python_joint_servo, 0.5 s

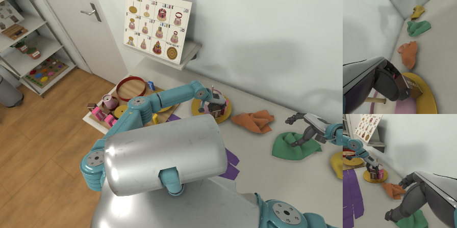R joints 62 92 -54 121 101 -48 24, 421 -319 295, -7 42 -91, 99 17 0, 81, tips 15 -2 124, 21 95 126, 4 95 125. L joints 76 10 -84 58 79 -44 -18, 594 -17 104, 7 3 -100, -47 88 -1, 26, tips 15 -18 124, 15 -74 125, 6 -44 63. Torso joints 333. Base. Camera -28 -77 990, 50 27 -83, 32 -94 -12
right.servo_j([1.085, 1.611, -0.950, 2.115, 1.768, -0.832, 0.424])
right.gripper.move(0.081)
right.move_thumb(0.015, -0.002, 0.124)
right.move_index(0.021, 0.095, 0.126)
right.move_middle(0.004, 0.095, 0.125)
left.servo_j([1.323, 0.171, -1.472, 1.010, 1.375, -0.768, -0.317])
left.gripper.move(0.026)
left.move_thumb(0.015, -0.018, 0.124)
left.move_index(0.015, -0.074, 0.125)
left.move_middle(0.006, -0.044, 0.063)
torso.move(0.333)
base.move(0.000, 0.000, 0.000)

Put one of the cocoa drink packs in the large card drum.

right.servo_j([1.085, 1.610, -0.950, 2.114, 1.768, -0.832, 0.424])
right.gripper.move(0.082)
left.servo_j([1.318, 0.159, -1.461, 0.974, 1.402, -0.775, -0.354])
left.gripper.move(0.020)
left.move_thumb(0.016, -0.018, 0.124)
left.move_index(0.015, -0.073, 0.125)
